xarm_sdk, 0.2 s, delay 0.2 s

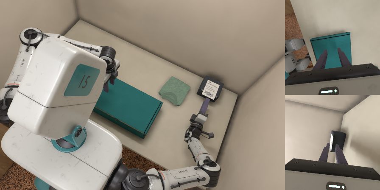R 690 -383 77, 99 3 -10, -10 0 -99, 26. L 445 111 158, 0 0 -100, 100 0 0, 45. Base. Camera -39 -230 1179, 46 14 -88, 48 -87 11
right.set_servo_cartesian([689.7, -383.4, 77.3, -95.9, 0.1, -88.2])
right.set_gripper_position(171)
left.set_servo_cartesian([445.5, 111.3, 157.6, 179.9, 0.0, 89.8])
left.set_gripper_position(296)
base.move(0.0, 0.0, 0.0)

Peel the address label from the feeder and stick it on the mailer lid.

right.set_servo_cartesian([695.5, -383.0, 76.9, -96.0, 0.0, -88.3])
left.set_servo_cartesian([445.8, 111.3, 157.6, 179.9, 0.0, 89.9])
base.move(-0.1, 0.0, 0.0)
